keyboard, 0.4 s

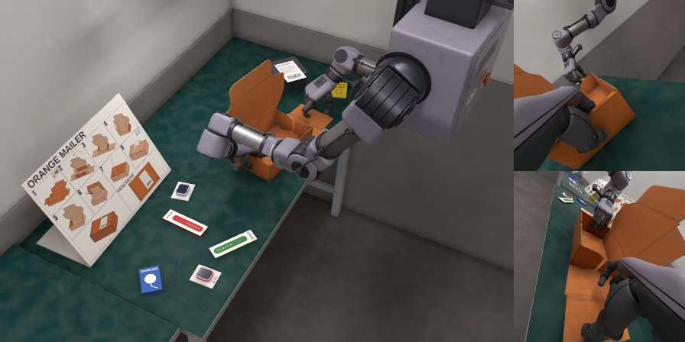R 201 1294 1563, -6 100 -3, -91 -7 -41, 41, tips 16 5 123, 24 78 112, 5 43 74, -11 40 66, -27 37 60. L -15 1297 1314, 15 98 15, -71 21 -67, 4, tips 15 -40 123, 22 -60 125, 5 -58 124, -12 -56 122, -30 -56 109. Base. Camera 2112, 0 71 70, 100 0 0

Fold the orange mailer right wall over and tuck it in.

R> a6 f9 w38 e4 j2 x12 thumb 0 7 -4 index 0 -3 -1 middle 0 0 -1 ring 0 0 -1 little 0 0 -1 L> x4
